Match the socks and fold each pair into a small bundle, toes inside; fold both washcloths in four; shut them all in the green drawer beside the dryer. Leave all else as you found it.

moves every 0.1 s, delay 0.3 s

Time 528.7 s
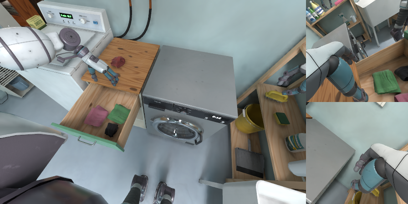C559 R643604331502598517512483598027t521534653i530582654m506582654e649595190 L425638372499600495403500523104t521505653i530380655m506380655e339554295 E517558

L501490553502496500500e525510531
L502491553502497501500e528508532
L502491553502497501500e530507533
L502493553501497501500e533508534
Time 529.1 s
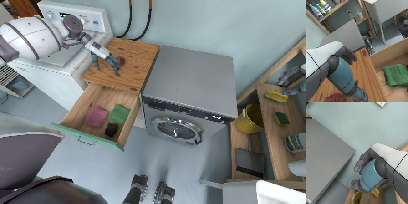C559 R643604331503598517512483598027t521534653i530582654m506582654e649595190 L425634393500600497402501518104t521505653i530380655m506380655e347561306 E517558

L501494554501497500500e536507534
L501494554502497500500e539504535
L501495551502497501500
L501497545502497501500
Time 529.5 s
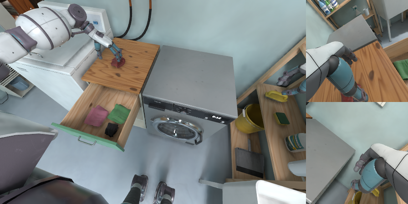C559 R643604331502599517512483598027t521534653i530582654m506582654e649595190 L426630415500600497401501514104t521505653i530380655m506380655e359564319 E517558

L501499536
L500499526502498501500
L499500514
hold
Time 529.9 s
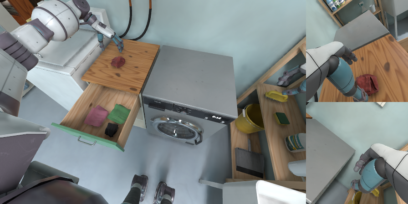C559 R643604331503599517512483598027t521534653i530582654m506582654e649595190 L427628434501600499401501510104t521505653i530380655m506380655e376566333 E517558

hold
hold
hold
L501501500500498500500t500496500i500504500m500503500
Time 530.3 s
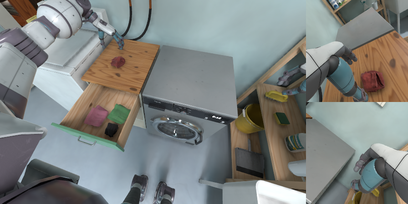C559 R643604331502598517512483598027t521534653i530582654m506582654e649595190 L427628439500600500400501509104t521505653i530380655m506380655e383565338 E517558

L500502499501494499500t500493500i500507500m500506500
L499503498501491497500t500490500i500510500m500509500
L498504496502488496500t500495500i500505500m500505500
L498505496503486496500t500495500i500505500m500505500
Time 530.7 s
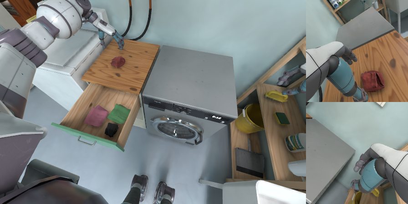C559 R643604331502598517512483598027t521534653i530582654m506582654e649595190 L427628439500600500400500507100t521503653i530382655m506381655e382565337 E517558

L498506495503484496500t500498500i500502500m500501499e470502477
L499505495503483495500t500490500i500507500m500503499
L499505495503483495500t500498500i500501500m500502500
L499506495504484495500t500495500i500503500m500503500
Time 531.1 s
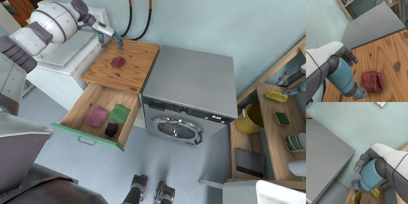C559 R643604331502598517512483598027t521534653i530582654m506582654e649595190 L427630438504600504401504490085t521495653i530390655m506389655e375568331 E517558

L499506495504484495500t500503500i500498500m500501500
L499505495503483495500
L499505495503483495500
L499506495503484495500
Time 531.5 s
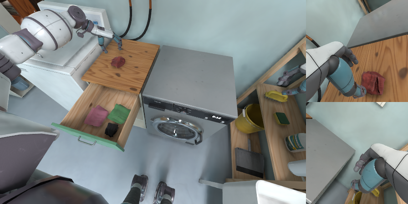C559 R643604331502598517512483598027t521534653i530582654m506582654e649595190 L426632437509599509406511468076t521490653i530394655m506392654e364568323 E517558

L499506495504484495500
L499506495504483495500e483491483
L500505495504483495500
L500506494503484495500
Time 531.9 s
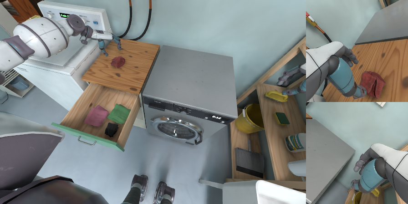C559 R643604331502598517512483598027t521534653i530582654m506582654e649595190 L426634435512598515417518448080t521492653i530392655m506392654e355567314 E517558

L500507494503484496500
L500506495503484496500
L500505496503485496500
L500505495503486495500e494505490
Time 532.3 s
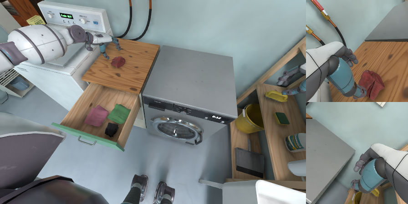C559 R643604331502598517512483598027t521534653i530582654m506582654e649595190 L426637434514596523432526431080t521492653i530392655m506392654e349564308 E517558

L501505495503486496500e495514488
L501505495502486496500e497521487
L501504497502486496500e499523488
L499504498503487497500
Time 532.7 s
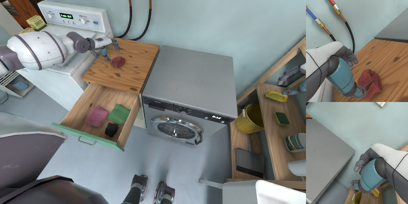C559 R643604331502598517512483598027t521534653i530582654m506582654e649595190 L426639432514595529450532420080t521492653i530392655m506392654e346563304 E517558

L499504498503490498500
L500502499502494499500
L500500500
L500500500500499500500
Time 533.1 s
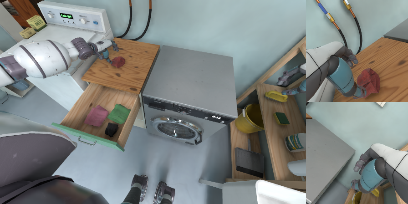C559 R643604331502598517512483598027t521534653i530582654m506582654e649595190 L426640431513593534467537413080t521492653i530392655m506392654e345571299 E517558

hold
hold
L500504500
L500509500
L500515499
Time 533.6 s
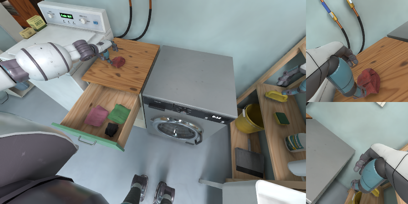C559 R643604331502598517512483598027t521534653i530582654m506582654e649595190 L426641431512593536471538412080t521492653i530392655m506392654e345574298 E517558

L499518499
L499520498
L500519498
L500516498
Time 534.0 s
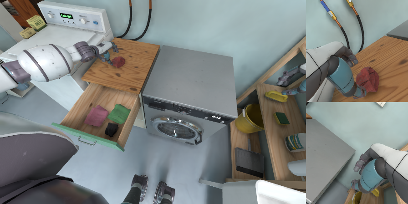C559 R643604331502598517512483598027t521534653i530582654m506582654e649595190 L426644430512593536471538412080t521492653i530392655m506392654e346575298 E517558

L500511500
L500506500
hold
hold
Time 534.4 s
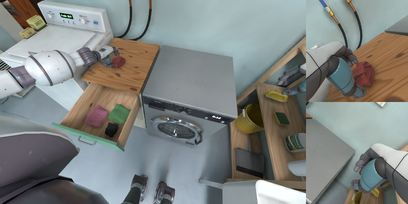C559 R643604331502598517512483598027t521534653i530582654m506582654e649595190 L426651430512593536470538412080t521492653i530392655m506392654e347579297 E517558

hold
L500500500
Lt500499500i500502500m500502500
L500501501497500501500t500495500i500505500m500505500
L500502502494500502500t500492500i500509500m500509500
L500502501493500502500t500489500i500510500m500510500
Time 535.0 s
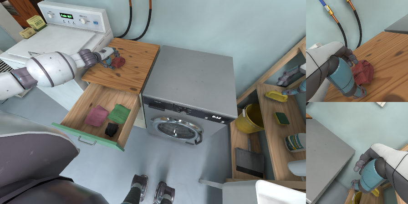C559 R643604331502598517512483598027t521534653i530582654m506582654e649595190 L426653430512593536471538412080t521492653i530392655m506392654e347580297 E517558

L500503499494500502500t500489500i500511500m500511500
L499502498t500490500i500511500m500511500
L499501497t500491500i500510500m500511500
L498501496t500492500i500505500m500504500
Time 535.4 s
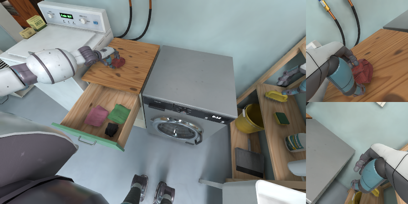C559 R643604331502598517512483598027t521534653i530582654m506582654e649595190 L426654430510595529470531410061t521483653i530402655m506401654e348578300 E517558

L499501496t500497500i500504500m500504500
L499501497501500500500t500497500
L499501497i500503500m500502500
L499501497501501499500t501493499i500506499m500503500
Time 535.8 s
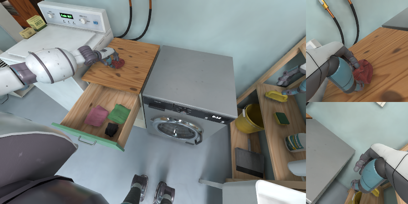C559 R643604331502598517512483598027t521534653i530582654m506582654e649595190 L425654428509596527470529409040t521473653i530412655m506412654e348577300 E517558

L499501496501501499500t500499500i500501500m500500501
L499501496i500499500m500500501
L499501496502500500500i500497500m500499500
L499500497t500501500i500498500
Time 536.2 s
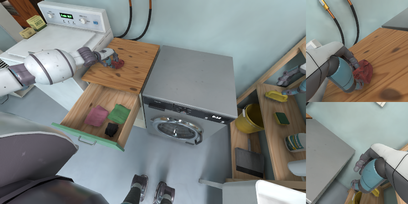C559 R643604331502598517512483598027t521534653i530582654m506582654e649595190 L425654427510595529469530410033t522469653i530416654m506414654e347577299 E517558

L499502497502501499500
L499501498
L499501497502500499500
hold
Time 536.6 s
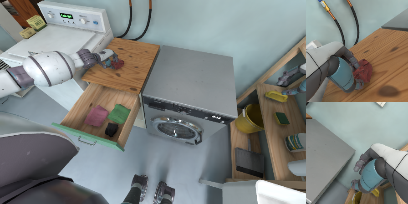C559 R643604331502598517512483598027t521534653i530582654m506582654e649595190 L425655426510595531469532411037t522471653i530414654m506413655e346577297 E517558

hold
L500500500
hold
hold
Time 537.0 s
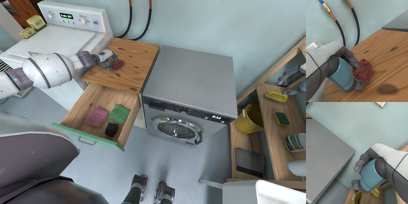C559 R643604331502598517512483598027t521534653i530582654m506582654e649595190 L424655425512594533469535411037t522471653i530413655m506413655e345578296 E517558

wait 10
L500499498
L499497496
L498496493e495492497
L497496491e494491496
L496498490
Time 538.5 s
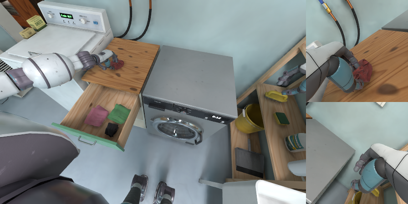C559 R643604331502598517512483598027t521534653i530582654m506582654e649595190 L424655425512594533469535411037t522471653i530413655m506413655e345578295 E517558

L497499488
L496500487
L496500487
L496503487
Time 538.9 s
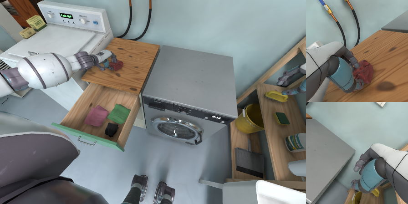C559 R643604331502598517512483598027t521534653i530582654m506582654e649595190 L423653421512594533469535412037t522471653i530413655m506413655e343575293 E517558

L496504487
L496502488
L496501487
L496500487
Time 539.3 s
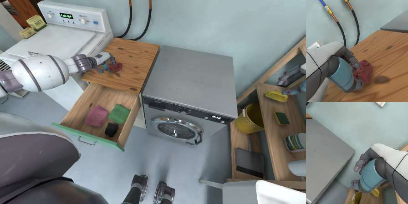C559 R643604331502598517512483598027t521534653i530582654m506582654e649595190 L422654416512594533469535411037t522471653i530413655m506413655e340572290 E517558

L496499487
L497497488
L497494490
L498492491500501500500
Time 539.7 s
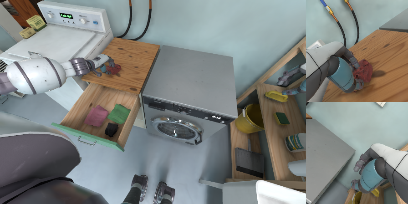C559 R643604331502598517512483598027t521534653i530582654m506582654e649595190 L420654411512594533469535412037t522471653i530413655m506413655e338570287 E517558

L497491493
L498492495
L499494497
hold
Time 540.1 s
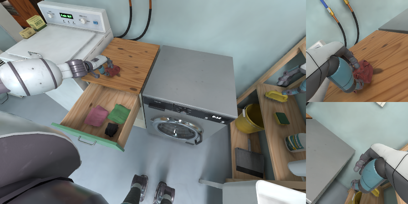C559 R643604331502598517512483598027t521534653i530582654m506582654e649595190 L419652407512594533469535412037t522471653i530413655m506413655e336566284 E517558

L499498500
hold
hold
hold
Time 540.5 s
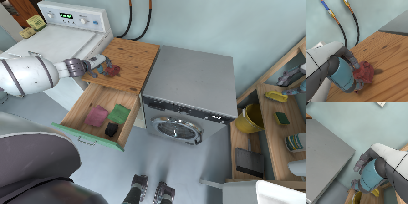C559 R643604331502598517512483598027t521534653i530582654m506582654e649595190 L418649405512594533469535412037t522471653i530413655m506413655e335562284 E517558

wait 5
L500502499
L499504497
L498505494
L498504492
L498502490
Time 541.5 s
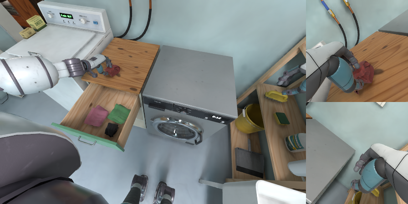C559 R643604331502598517512483598027t521534653i530582654m506582654e649595190 L418649405512594533469535412037t522471653i530413655m506413655e335562284 E517558

L497501490
L497500490
L497501490
L497500492
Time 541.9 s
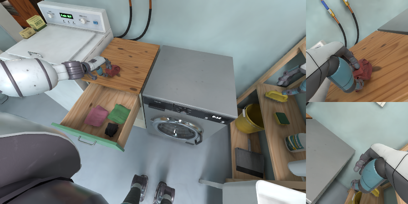C559 R643604331502598517512483598027t521534653i530582654m506582654e649595190 L417651402512594533469535412037t522471653i530413655m506413655e334561282 E517558

L498500494
L499500496
hold
hold
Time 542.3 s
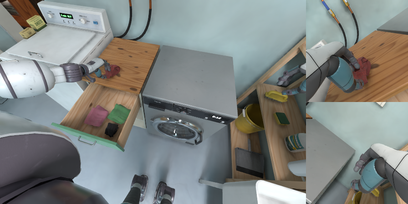C559 R643604331502598517512483598027t521534653i530582654m506582654e649595190 L416651399512594533469535412037t522471653i530413655m506413655e333558281 E517558

hold
L499501498
L498501495
L497502492
L497503489
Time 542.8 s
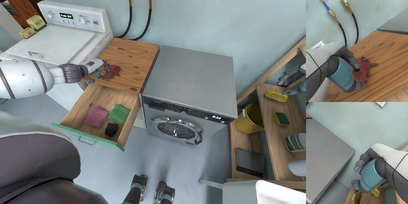C559 R643604331502598517512483598027t521534653i530582654m506582654e649595190 L416651397512594533469535412037t522471653i530413655m506413655e332557281 E517558

L497504488
L496504487
L496501487
L496499487
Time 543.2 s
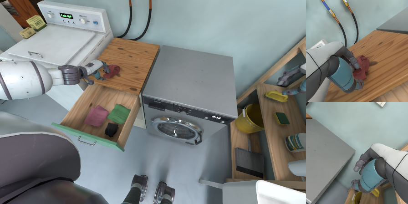C559 R643604331502598517512483598027t521534653i530582654m506582654e649595190 L415652395512594533469535412037t522471653i530413655m506413655e332554280 E517558

L497495490
L498493493500500500500
L499491496
L499489497
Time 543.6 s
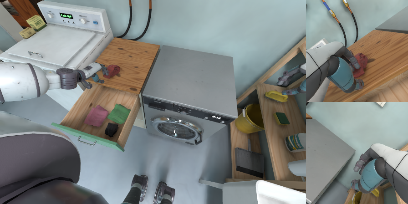C559 R643604331502598517512483598027t521534653i530582654m506582654e649595190 L413652389512594533469535412037t522471653i530413655m506413655e331548279 E517558

L500488498
L500489499
hold
L499498500
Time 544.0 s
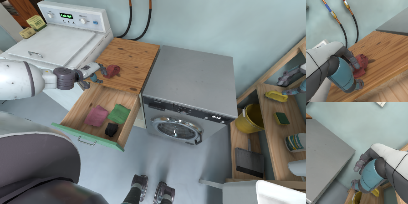C559 R643604331502598517512483598027t521534653i530582654m506582654e649595190 L413649387512594533469535412037t522471653i530413655m506413655e331542280 E517558

hold
hold
hold
L501498503499502501500t500503500i500497500m500497500
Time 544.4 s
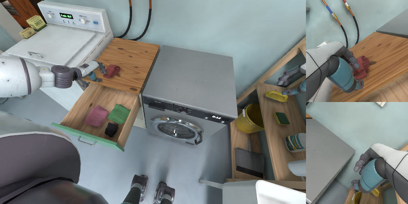C559 R643604331502598517512483598027t521534653i530582654m506582654e649595190 L413646387512594533469535412037t522471653i530413655m506413655e331538280 E517558

L502496506499505501500t500507500i500493500m500493500
L502493510498509502500t500510500i500490500m500490500
L502492512497511502500t500511500i500489500m500489500
L503492512497509502500t500512500i500489500m500489500
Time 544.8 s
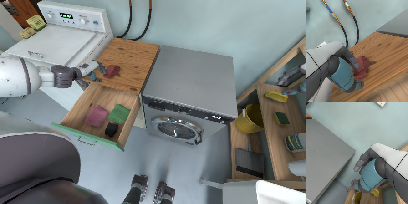C559 R643604331502598517512483598027t521534653i530582654m506582654e649595190 L413646387512594533468535412037t522471653i530413655m506413655e331538280 E517558

L503495509498507501500t500512500i500489500m500489500
L503496507499506501500t500512500i500489500m500489500
L501496507499505501500t500512500i500489500m500489500
L502496506498505501500t500511500i500489500m500489500
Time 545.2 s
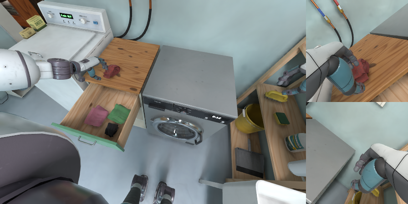C559 R643604331502598517512483598027t521534653i530582654m506582654e649595190 L414643391513595528456531415062t521483653i530400655m506400655e331539281 E517558

L500496507498505501500t500511500i500489500m500489500e499518494
L500495507498506501500t500509500i500492500m500491500
L502494508499507501500i500495500
L503494508499508501500
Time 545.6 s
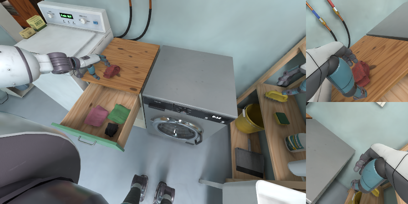C559 R643604331502598517512483598027t521534653i530582654m506582654e649595190 L414641394513596525450528418091t521498654i530386655m506387655e331543281 E517558

L503496508498509501500e503522501
L503495511497511502500
L504494513496514503500
L504497512495515503500
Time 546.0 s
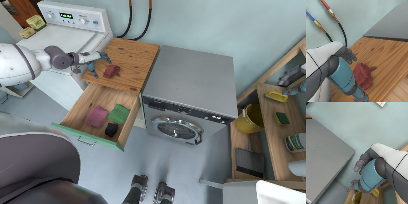C559 R643604331502598517512483598027t521534653i530582654m506582654e649595190 L415639396514597521442526423108t521507653i530378655m506378655e331551279 E517558

L504496513496515503500
L504497512497516503500
L504499511498516503500
L504500511499516504500
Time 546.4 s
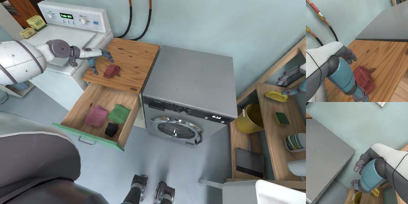C559 R643604331502598517512483598027t521534653i530582654m506582654e649595190 L417638401514598514428520433108t521507653i530378655m506378655e335566282 E517558

L503500511499515504500
L503500510499515504500
L503500510499515504500
L504500509499516504500
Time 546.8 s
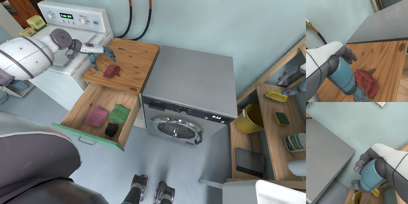C559 R643604331502598517512483598027t521534653i530582654m506582654e649595190 L418637405513599508414515450108t521507653i530378655m506378655e342579289 E517558

L504500509499516504500
L503500508499515504500
L503500508499515504500
L503500507499515504500
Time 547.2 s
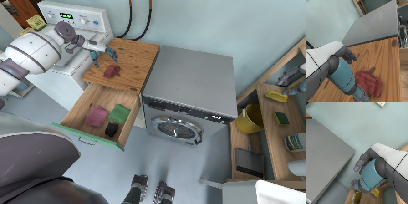C559 R643604331503598517512483598027t521534653i530582654m506582654e649595190 L419637409509599505405510470108t521507653i530378655m506378655e350586298 E517558

L504500507498515504500
L503500506498514504500
L503500505499513503500
L501500503500510503500
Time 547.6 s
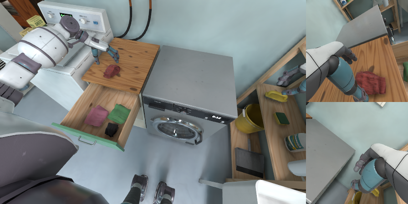C559 R643604331503598517512483598027t521534653i530582654m506582654e649595190 L421637412505600502400505492108t521507653i530378655m506378655e359588307 E517558

L500500502500507502500
hold
hold
hold
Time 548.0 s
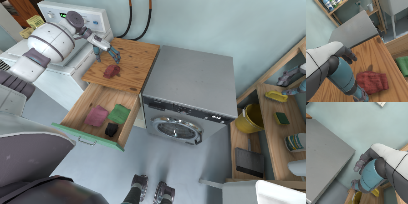C559 R643604331502599517512483598027t521534653i530582654m506582654e649595190 L421637414501600500400501510108t521507653i530378655m506378655e365588314 E517558

L501503499500503500500t500503500i500497500m500497500
L502507499500506500500t500504499i500496500m500495500
L503512498500509500500i500496500
L502516497499511501500
